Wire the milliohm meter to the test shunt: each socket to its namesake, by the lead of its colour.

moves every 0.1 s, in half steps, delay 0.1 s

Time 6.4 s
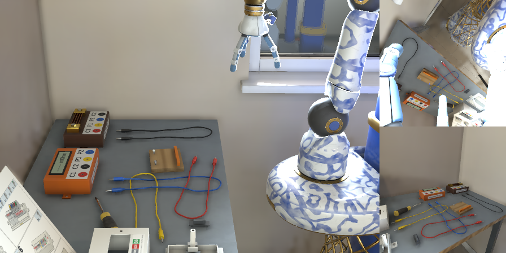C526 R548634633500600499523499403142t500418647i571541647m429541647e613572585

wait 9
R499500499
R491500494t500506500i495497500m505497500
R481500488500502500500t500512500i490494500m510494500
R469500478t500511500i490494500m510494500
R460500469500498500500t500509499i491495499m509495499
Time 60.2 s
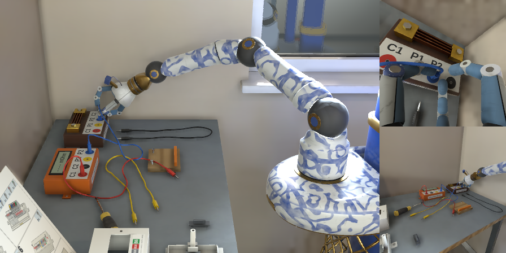C526 R422688661419558505506500600024t500479632i517510633m483510632e549628642

R503496500t500497500i502501499m497502500
R514486497500502500500i503502499
R531474494500506500500t500496501i503501500
R549462478500514500500
R563460461500522500500
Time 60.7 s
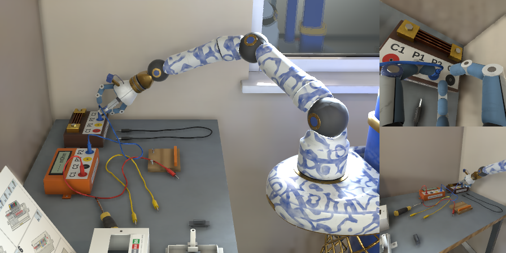C526 R425685661419558507508500600029t500477632i519511632m481511632e551623642

R570464437500524497500
R573470423500522497500t500501499
R569474409500520497500t500502499
R567478400498518493500
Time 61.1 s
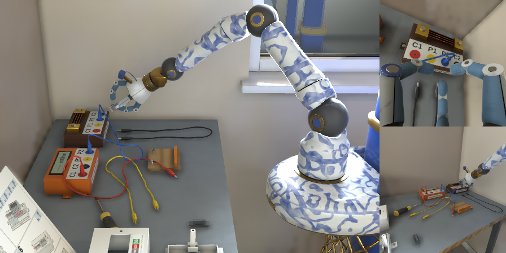C526 R439679650421558519523500597031t500475633i520511632m480511633e552596618

R562486396494514483500t500501500
R561492395491510472500
R559496393492504462500
R558500392494498458500
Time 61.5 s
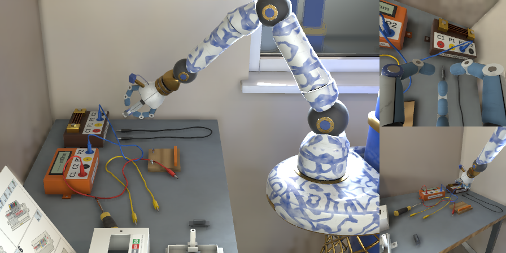C526 R453675629429566524533501594030t500477632i520511632m480511633e556582592

R558510392495492453500
R557522393495484451500e514492480
R555534397494476446500
R554544402494470446500
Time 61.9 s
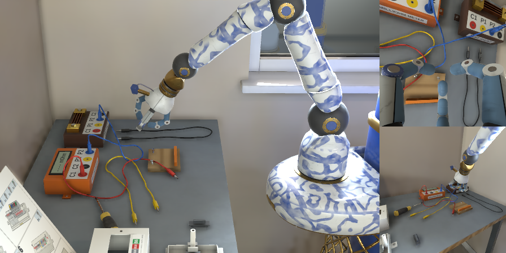C526 R466678608451585519528495596030t500477632i520511632m480511633e561578582

R551558405491460446500
R546566413489454448500
R536568432488454452500
R525564449491460461500
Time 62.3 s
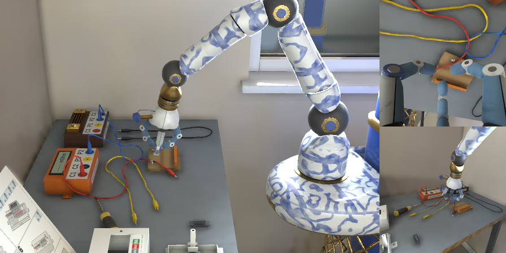C526 R477689589482598506500494600030t500477632i520511632m480511633e555581583

R514554472494470477500
R504542487497482492500
R503524497
hold
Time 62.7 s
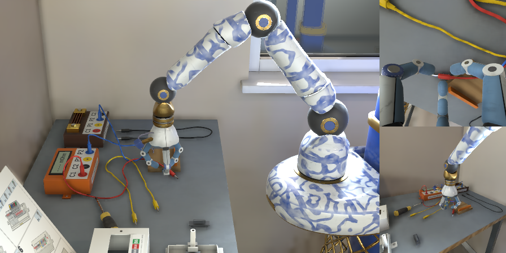C526 R481700582500600500478500597030t500477632i520511633m480511633e545588584

hold
hold
R516510510500502500500
R531522519500504500500
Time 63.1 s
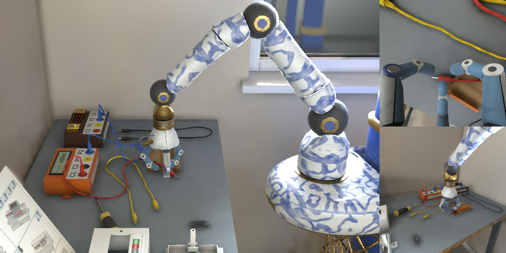C526 R482701582500600500477500597030t500477632i520511633m480511633e545588584

R531528519
R521528512
R511526506
R506524503
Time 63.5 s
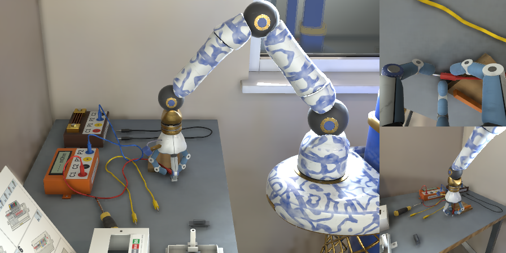C526 R487707585500600500479500598030t500477632i520511633m480511633e546588586

hold
R500506500
Ri500501501
hold
R500504500t500502501i498500501m501499501
Rt500504501i496498501m503498501
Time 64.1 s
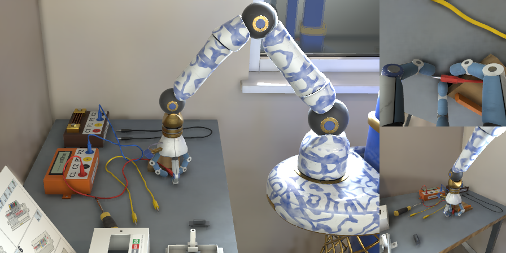C526 R488709585500600500479500598029t500477632i520511632m481511632e545589586

hold
Rt500504501i496498501m504498501
Rt500503500i496498500m504498500
Rt500503500i496498500m504498500
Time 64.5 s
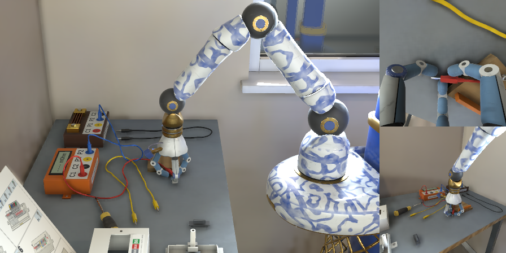C526 R488709585500600500479500598020t500482632i515509632m484509632e545589586

Rt500503500i500500501m500501500
Rt500503501i501501501
Rt500503501
Rt500504501m499501501
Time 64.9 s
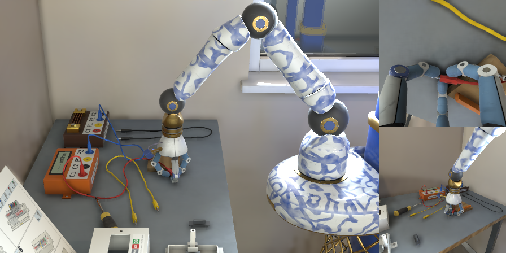C526 R488709585500600500479500598015t500486632i514508632m485508632e545589586

Rt500504501
Rt500504501
Rt500499500
Rt500500499i497498498m503498498
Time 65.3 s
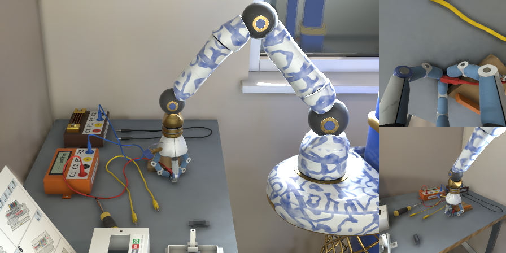C526 R488709585500600500479500598013t500491632i514509632m485509632e545589586

Rt500503497i493496496m507496496
Rt500505497i491495495m509495495
Ri493496496
Ri495498497
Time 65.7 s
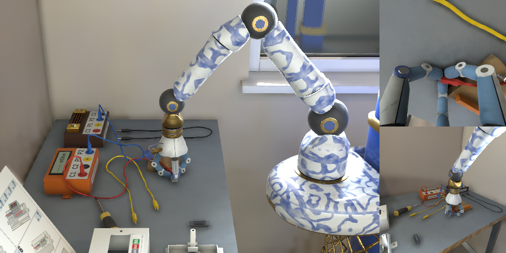C526 R488709585500600500479500598008t500491630i510505630m486508631e544589586

hold
Ri496500498m507496496
R499500499
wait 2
R500500500
R500498500i495500498m507494496
R500492500
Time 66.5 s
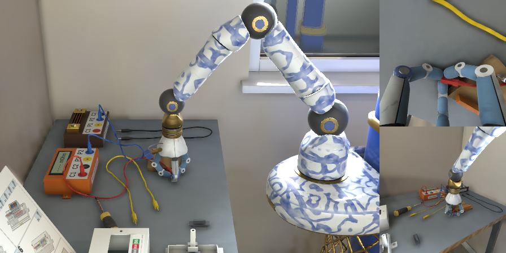C526 R488709585500600500479500598008t500492630i510505630m486508631e544589586

R500484500
hold
hold
R500500500
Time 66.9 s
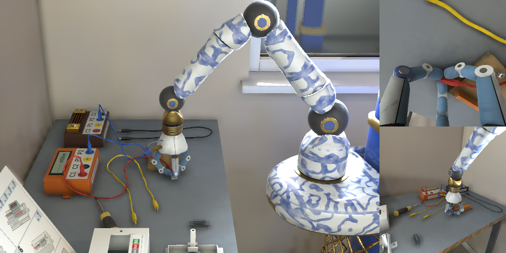C526 R487707585500600500479500598008t500492630i510506630m485508631e546588586

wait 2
R504498496500496500500
R510496490500490500500
R518494481500482500500
R524494476500478500500i496501498m508494494
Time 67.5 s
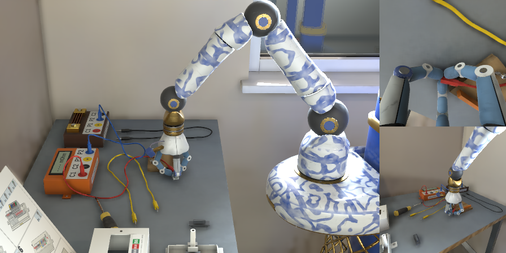C526 R489707584500600500474500597008t500492630i510506630m485508631e546587585

R527496473500474500500
R528498471500470500500
R531498471500470497500
R531500471500470497500e513492501
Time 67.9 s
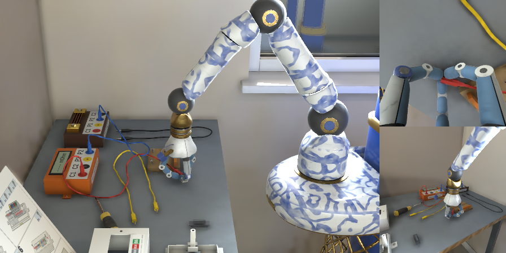C526 R495706578500600500455500589008t500492630i510506630m485507631e550585584

R527506473500474500500
R521510479500480500500
R513512487499488499500
R506514494
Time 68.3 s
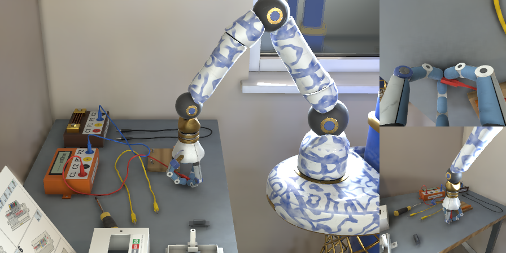C526 R500708573500600500441500581008t500492630i509506630m485507631e552584583

hold
R500502500
hold
hold
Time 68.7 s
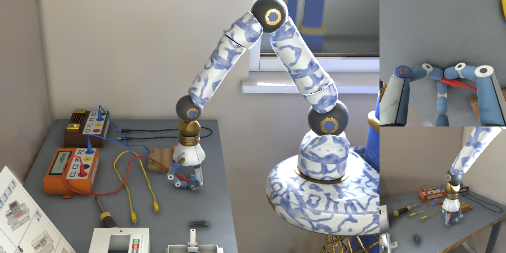C526 R500709573501600500440501580008t500492630i509506630m485507631e551584584

R500500500501500501500t500501499i498500499m505497497
Rt500501500i499500500m501500500
Rt500499500i501501500m499500500
Rt500498500i502501500m499500500
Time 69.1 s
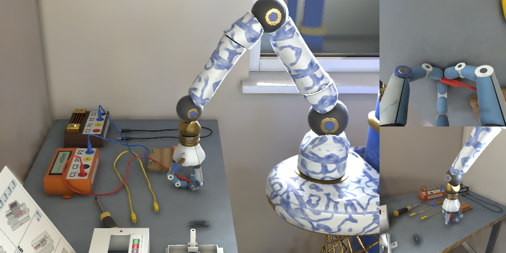C526 R500709573500600500440500580009t500492631i510506631m484508632e551584583

Rt500497500i502501500m499500500
Rt500497500i503502500m498501499
Rt500487502i507504501m493505500
Rt500485501i507504501m492506500
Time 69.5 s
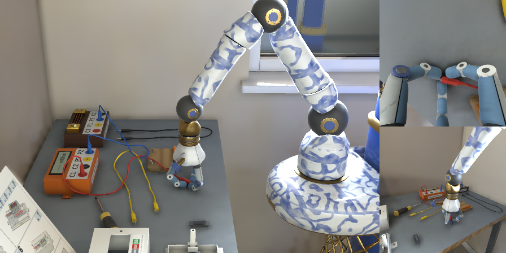C526 R500709573500600500440500580015t500488631i513508631m482509632e551584583

Rt500490501i506503501m494504501
Rt500496501m499501501
Rt500501501i502501501
hold
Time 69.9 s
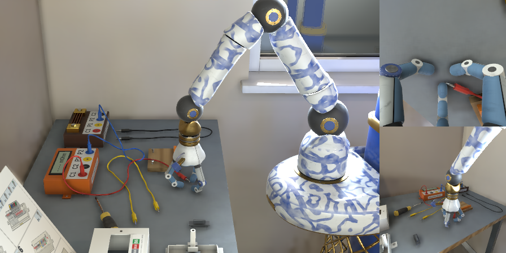C526 R500709573500600500440500580033t500476632i519511632m477513632e551584583

Rm502499500
Rt500501500i499499500
R500494500t500503499i496497498m504498498
R500480500t500506497i493496496m507496496
R493470504500520500500t500499501i501501501m501499501
R478468512500558500500t500497501
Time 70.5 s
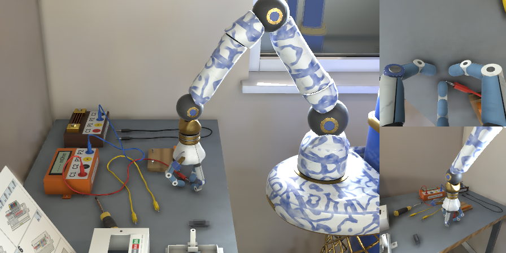C526 R500707573500600500440500580025t500480631i516509631m481511631e552583583

R468472516500586500500
R465482516500594500500
R463490517500596500500
R465496519500596500500i501500500
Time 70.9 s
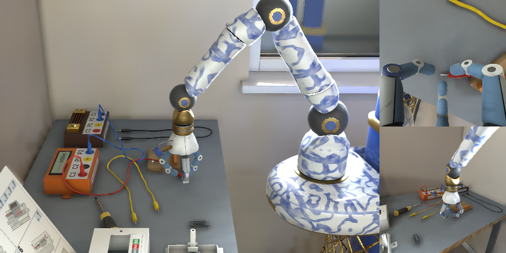C526 R494702575500600500489500599029t500477632i519511633m480511633e552583581

R473498516500576500500e484510496
R487498507500538500500
hold
hold
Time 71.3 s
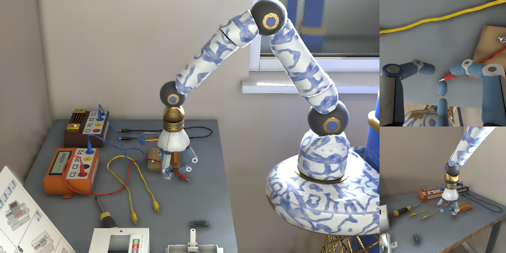C526 R489701578501600500539500592030t500477632i520511633m480511633e549585579

hold
R500502508506494508500
R500504517510490515500
R500504520513488518500
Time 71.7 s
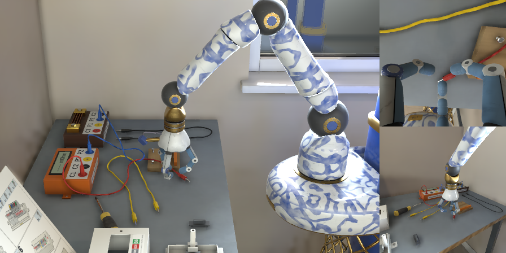C526 R489701579497600502537499593030t500477632i520511633m480511633e550584579

R500504520516488518500
R500504520516488518500
R500502520513488518500
R500502511509492511500
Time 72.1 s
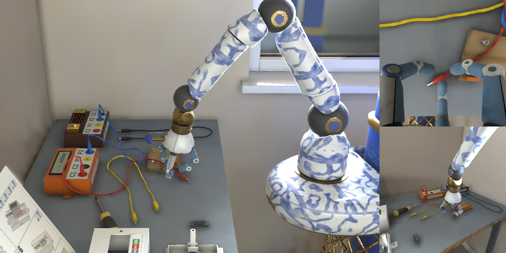C526 R488702584483598511529494595030t500477632i520511633m480511633e554582576

R500500503
hold
hold
R506494506494524497500t500497500i502502500m498502500
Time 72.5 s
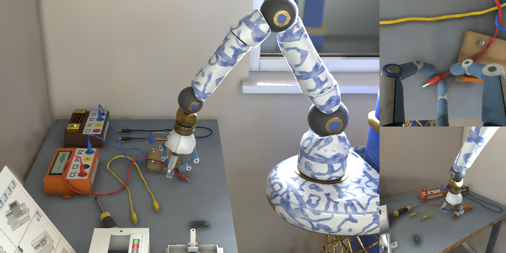C526 R488702585480597513527492596030t500477632i520511633m480511633e555581575

R511490508487550496500
R516492510483572495500i502501500
R520496511482582493500m499501500
R521500512483582492500
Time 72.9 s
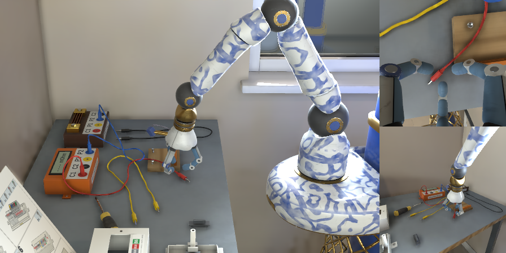C526 R491701587487599511562499579035t500474632i522513633m478513633e555581575

R521504512484574493500
R514514505489552494500
R507522498494528497500
R503526494
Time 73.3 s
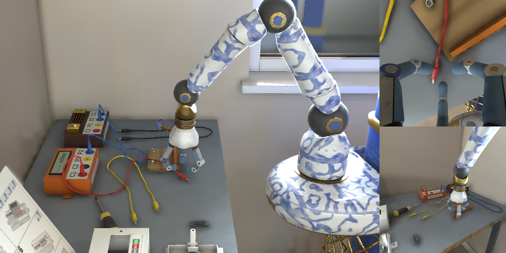C526 R495703588496600505590502543036t500474632i522513633m478513633e554582575

R501526496500502500500
R501522499
R500520500
R501512499
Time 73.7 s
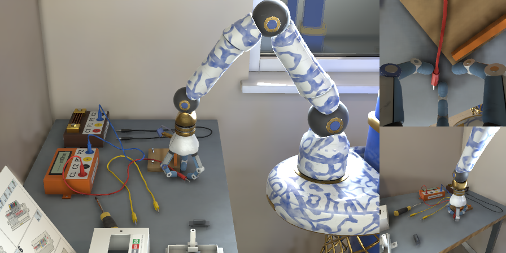C526 R495708587496600505591502541036t500474632i522513633m478513633e550584575

hold
R500502500m499500501
hold
Rt500503500i497498499m501499501
Rt500505500i495497499m503498501
Rt500505500i495497500
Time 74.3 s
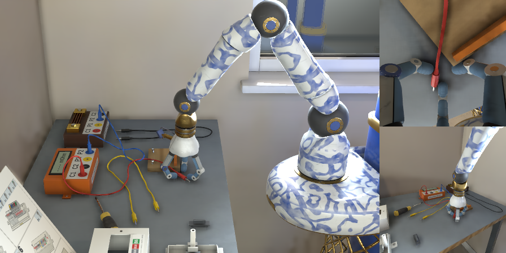C526 R495709587496600504591502541034t500474632i522512633m479513632e550585575

Rt500504500i496498500m503498501
Rt500498500i496498500m503498501
Ri496498500m503498501
Ri496498500m503498501
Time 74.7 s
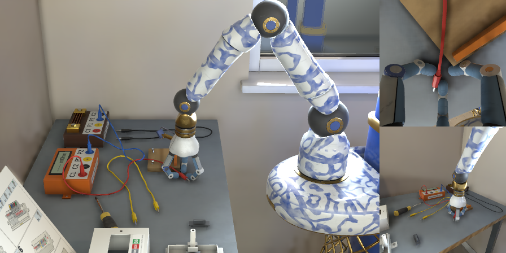C526 R495709587496600504591502541024t500479633i516509633m482511632e550585574

Ri496498500m503498501
Ri496497500m503498501
Ri496497500m503498501
Ri496497500m503498501
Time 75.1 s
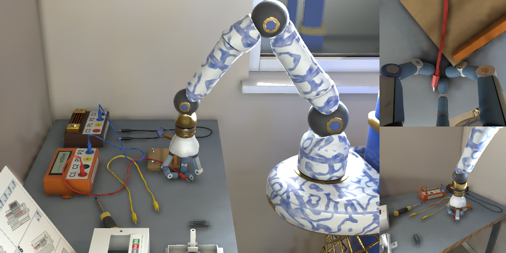C526 R495709587496600504591502541020t500476632i512507633m486508632e550585574

Ri495498500m504498501
Ri495498500m504498501
Ri495498500m504497501
Ri497498500m504497500
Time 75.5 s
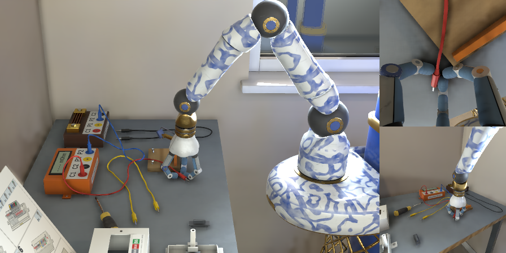C526 R495709587496600505591502541012t500476633i507504633m491506632e550585574

Rm504497500
Rt500504499i498499498m501499499
Rt500507498i494497496m504498496
Rt500509497i491496493m507496494
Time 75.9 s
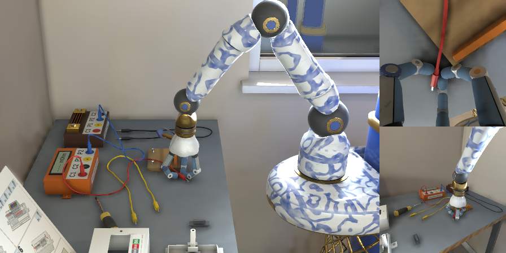C526 R495709587496600505591502541009t500476633i505502633m493504633e550585574

Rt500508496i490495492m509495493
Rt500505498i494497495m506496496
Rt500504498
hold
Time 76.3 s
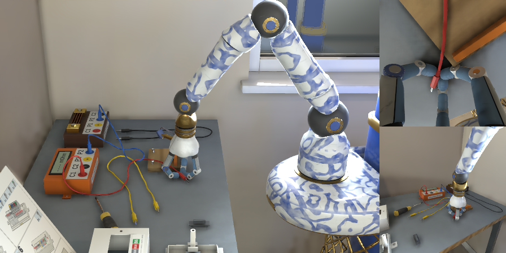C526 R495709587496600505591502541006t500480632i504501632m493504632e550585574

hold
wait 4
R500498500
hold
R500498500
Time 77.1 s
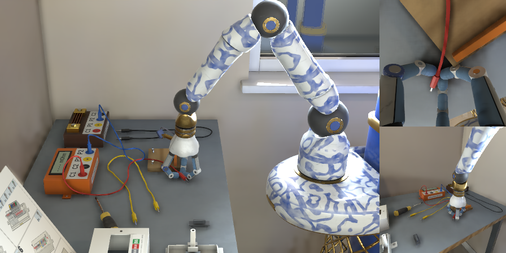C526 R495709587496600505591502541006t500480632i504501632m493504632e550585574

R500492500
R500482500
R500470500t500505498i493497495m507496496e519488510
R500466500e521486510
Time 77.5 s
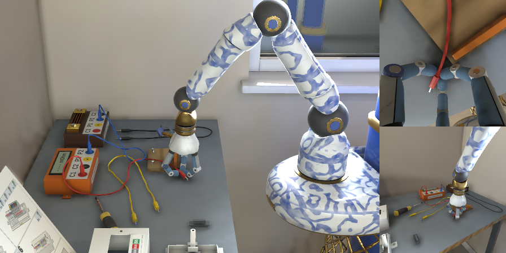C526 R495706587496600505591502541006t500480632i504501632m493504632e551584574

R500476503e516490504
R500490500
hold
hold
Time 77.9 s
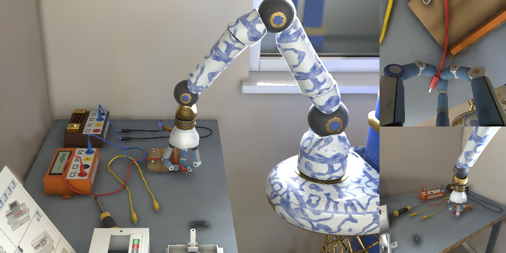C526 R495702587496600505591502541005t500480632i504501632m493504632e554582576

R497478503499500499500t500506497i491497494m508495495
R496454504499494499500t500509495i487494490m512493491
R492424506499478504500t500510495m513493491
R487402510502462510500i487494489m513493490
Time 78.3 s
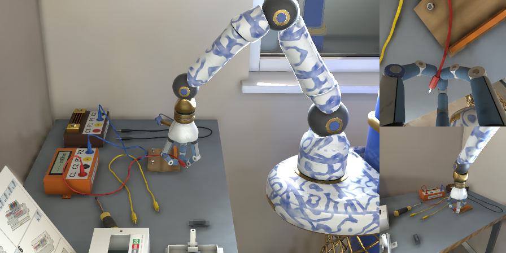C526 R495696588496600504590502544002t500483631i504499632m493503631e556581576

R476386519510448518500t500506497i485496489m515494490
R464384529519438527500t500507496i483495488m516494489
R444400543529436531500t500503503i496503502m504501502
R426420559534440533500i500505501m503502501
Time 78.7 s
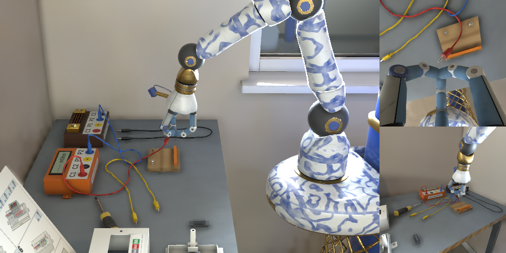C526 R488673593478597508565508576000t500487631i504497632m494500632e571574578

R413446566539452538500t500504501m503502500
R408464575539462543500t500506500
R419480566530474541500t500506499
R455494537514488525500t500506499
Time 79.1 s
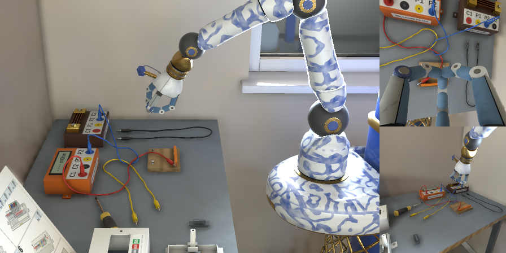C526 R469662607449584520535499594000t500491634i506502634m494504634e573574579

Rt500505496i492496494m508495494
R500500500t500502498i494497496m506496496
Rt500502498
R500500500500500500500
R500502500500498497500t500501498i496499496m504498496
